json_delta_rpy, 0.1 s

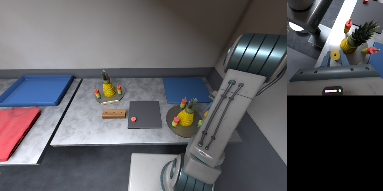R 372 -198 166, -25 43 -87, 86 50 0, 29. Base. Camera 2 153 715, 67 3 -75, 4 -100 0

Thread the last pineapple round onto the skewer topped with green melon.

{"arm": {"position": {"x": 0.1, "y": 0.0, "z": -2.1}, "grip": 0.20}}
